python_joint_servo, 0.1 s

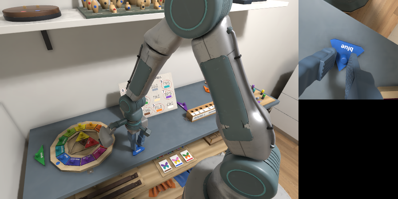R joints -6 25 130 4 25 12, 433 46 850, 0 3 -100, 17 98 3, 22. Torso joints 145. Base. Camera 68 364 1467, 53 -61 -59, -75 -66 1
arm.servo_j([-0.097, 0.440, 2.264, 0.070, 0.438, 0.208])
arm.gripper.move(0.022)
torso.move(0.145)
base.move(0.000, 0.000, 0.000)

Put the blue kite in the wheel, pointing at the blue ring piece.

arm.servo_j([-0.097, 0.463, 2.269, 0.075, 0.407, 0.203])
